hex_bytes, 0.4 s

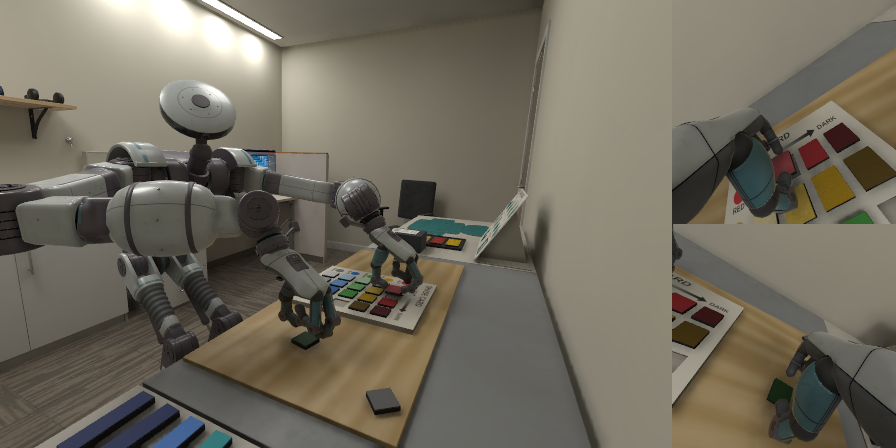R -50 336 592, 0 100 0, 78 1 -63, 26, tips 24 26 133, 25 90 135, 9 54 93. L 163 331 805, 0 100 0, -89 0 45, 19, tips 24 -31 133, 26 -85 135, 9 -55 79. Base. Camera 368, 1 19 98, 100 -3 0

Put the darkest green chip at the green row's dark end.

7FB80D8348038017FEC768008008008008008008008008008048038408007FD7E6F88800800800800800800800800800800800800
